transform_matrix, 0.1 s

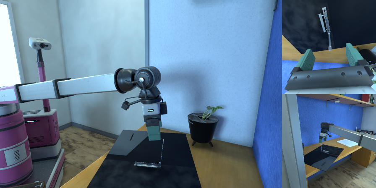R 709 876 902, 6 14 -99, -91 41 1, 87. Camera 1153 706 1128, -95 25 -20, 26 97 -1
matrix: -0.410 -0.911 0.056 0.709 -0.900 0.413 0.137 0.876 -0.147 0.006 -0.989 0.902; gripper: 0.087

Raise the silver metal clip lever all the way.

matrix: -0.400 -0.909 0.121 0.688 -0.868 0.418 0.269 0.833 -0.294 0.002 -0.956 0.926; gripper: 0.093
